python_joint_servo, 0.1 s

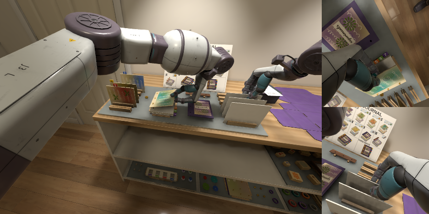R joints 108 62 -57 110 -115 73 -132, 796 -290 125, 5 17 -98, 100 -1 5, 12, tips 21 41 153, 30 74 154, 6 74 155. L joints 139 7 -109 73 91 -106 -28, 788 43 82, 1 94 -33, -3 33 94, 0, tips 21 -48 153, 30 -66 155, 6 -67 154. Torso joints 271. Base. Camera 266 16 413, 78 15 -61, 18 -98 0
right.servo_j([1.888, 1.081, -0.999, 1.916, -2.004, 1.281, -2.301])
right.gripper.move(0.012)
right.move_thumb(0.021, 0.041, 0.153)
right.move_index(0.030, 0.074, 0.154)
right.move_middle(0.006, 0.074, 0.155)
left.servo_j([2.432, 0.129, -1.905, 1.280, 1.581, -1.857, -0.491])
left.gripper.move(0.000)
left.move_thumb(0.021, -0.048, 0.153)
left.move_index(0.030, -0.066, 0.155)
left.move_middle(0.006, -0.067, 0.154)
torso.move(0.271)
base.move(0.000, 0.000, 0.000)

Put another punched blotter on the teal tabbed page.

right.gripper.move(0.002)
right.move_thumb(0.021, 0.047, 0.153)
right.move_index(0.030, 0.070, 0.155)
right.move_middle(0.006, 0.068, 0.155)
left.move_thumb(0.021, -0.047, 0.153)
left.move_index(0.030, -0.067, 0.155)
left.move_middle(0.006, -0.068, 0.154)
